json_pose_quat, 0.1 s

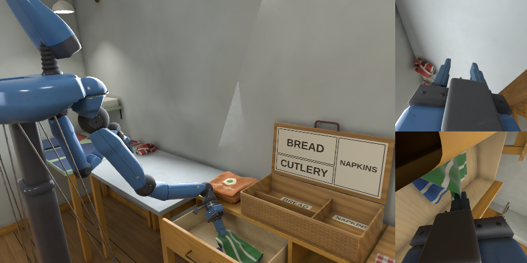R 460 -505 742, -28 -70 -66, 0 -69 72, 3. L 508 357 931, 39 15 -91, -92 3 -39, 49. Base. Camera -356 -1269 1547, 66 71 -27, 72 -69 -7
{"right": {"position": [0.460, -0.505, 0.742], "rotation": [0.390, 0.910, -0.055, -0.129], "gripper": 0.003}, "left": {"position": [0.508, 0.357, 0.931], "rotation": [0.196, -0.691, 0.690, -0.089], "gripper": 0.049}, "base": [0.000, 0.000, 0.000]}

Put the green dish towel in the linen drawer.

{"right": {"position": [0.460, -0.502, 0.737], "gripper": 0.006}}
